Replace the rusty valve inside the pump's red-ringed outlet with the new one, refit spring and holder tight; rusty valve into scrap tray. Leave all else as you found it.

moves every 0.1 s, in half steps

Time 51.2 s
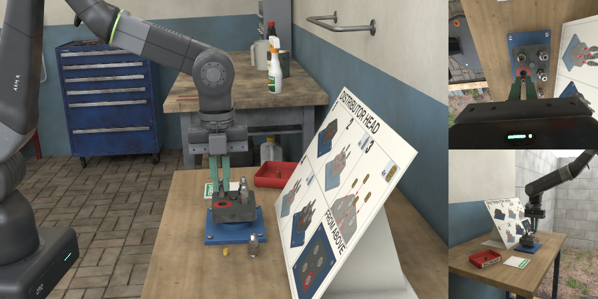C518 R494601475500600500600500500009e417493491

R498512502
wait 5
R498500500
hold
hold
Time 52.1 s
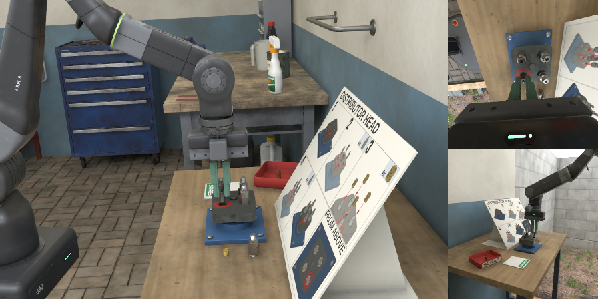C518 R494604475501600500600499500009e418494491

hold
R498506500
R498514502
R498516502
R498512500
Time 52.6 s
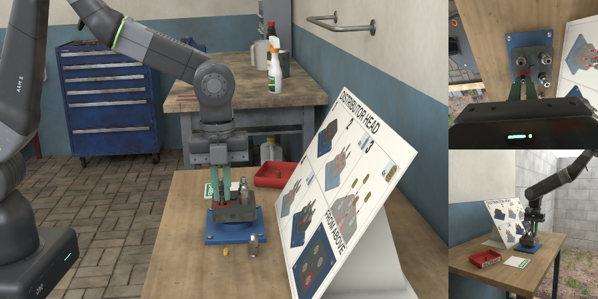C518 R494606476501600500600499500009e419494491

R498510498
R498508500
R498504500
hold
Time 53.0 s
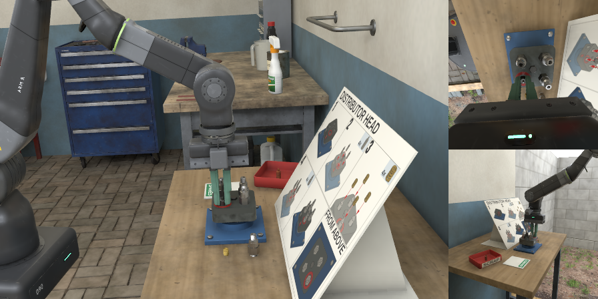C518 R494608476501600500600499500009e420495491

hold
R498500500500500502512
hold
hold
hold
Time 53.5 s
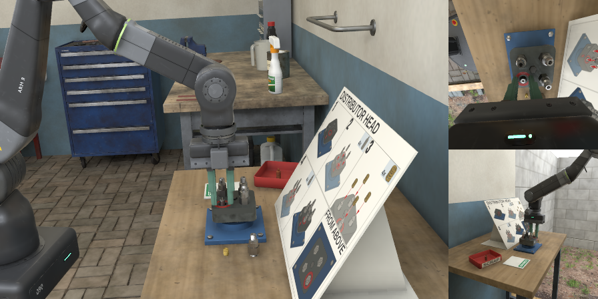C518 R494608476500600500600500500021e420495491

hold
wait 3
R498482500
R498466496
R498464482
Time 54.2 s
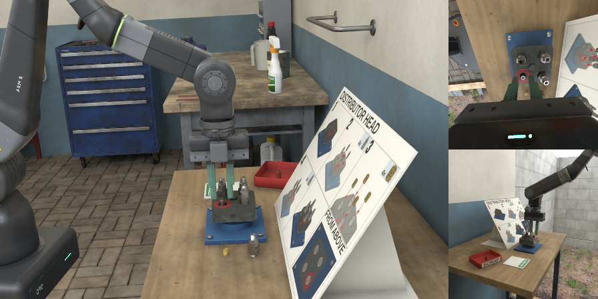C518 R494605475500600500600500500021e418494491

R498476464
R501500439
R501520423
R501540423
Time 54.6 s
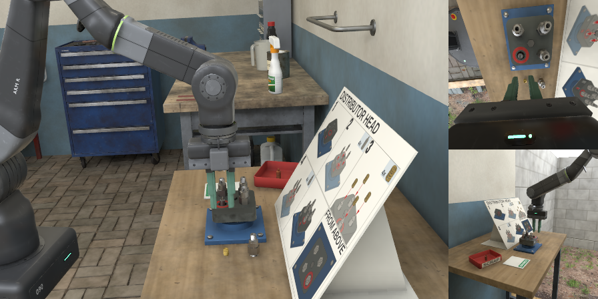C518 R494605461500600500600500500021e420495486

R500550436
R501554456
R499548476
R497536490
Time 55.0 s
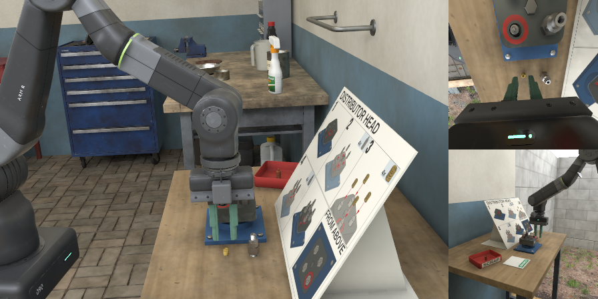C518 R494617453500600500600500500021e427499481

R498522498
R498510500
hold
hold
hold
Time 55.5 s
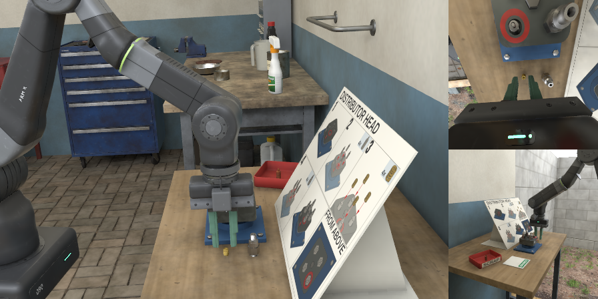C518 R494619453500600500600500500021e429500481

R500514500
R500526500
R500524500
R498512502
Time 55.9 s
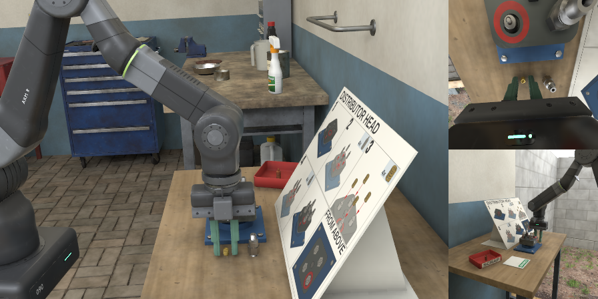C518 R495623453500600500600500500021e431502480

hold
hold
R498498500500500498487
hold
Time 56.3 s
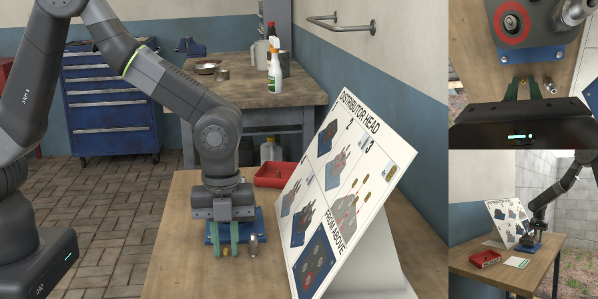C518 R495624453501600500600499500021e432502480

hold
hold
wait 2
R497476506
R498452516
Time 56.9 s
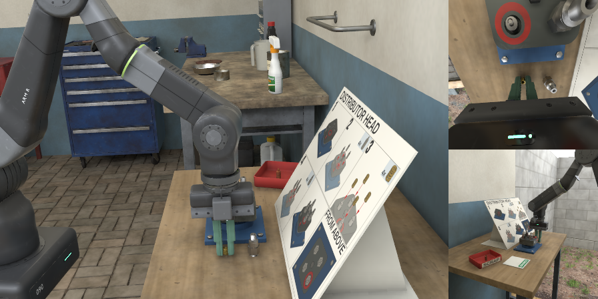C518 R494623453500600500600500500009e430501481

R496430537
R497420559
R496422571
R497436573
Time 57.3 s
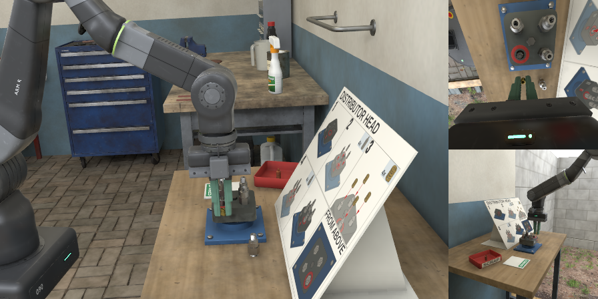C518 R494606464501600500600499500009e420495487

R498456565
R496478553
R496502531
R497514512
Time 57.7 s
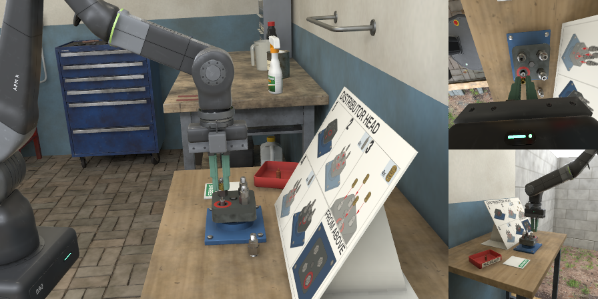C518 R494601476501600500600499500009e416493491

R500512502
hold
hold
hold
R498506498
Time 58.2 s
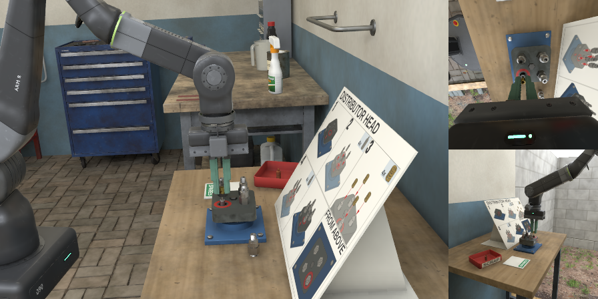C518 R494602476501600500600499500009e417493491

R498512498
R498512500
R498510500
R496508500
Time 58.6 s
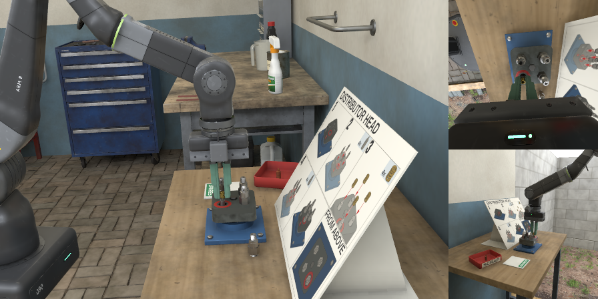C518 R494605476501600500600499500009e418494491

R496506500
R498502500
hold
hold
R498500500500502500512
